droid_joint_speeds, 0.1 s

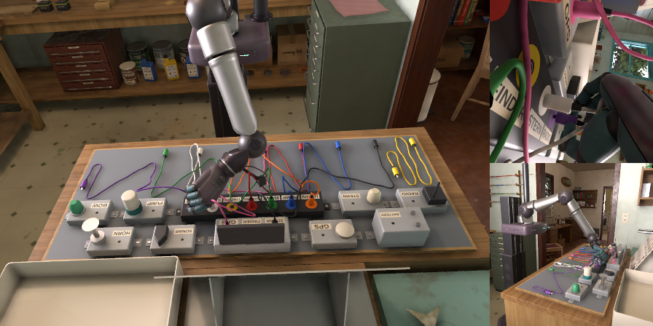R joints -1 74 16 74 75 -67 -104, 664 -75 965, -13 -81 -57, 98 -19 5, 2, tips 17 33 107, 18 57 110, 7 45 63, -10 43 56, -22 42 51. Torso joints 863. Base. Camera 1314 123 1708, -73 -4 -68, 0 100 -6

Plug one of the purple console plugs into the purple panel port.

[-0.01, 0.05, -0.01, -0.02, -0.01, 0.00, 0.03, 1.00, 0.000, 0.000, 0.000, 0.000, 0.000, 0.000, 0.000, 0.000, 0.000, 0.000, 0.000, 0.000, 0.000, 0.000, 0.000, -0.001, 0.000, 0.000, 0.00]
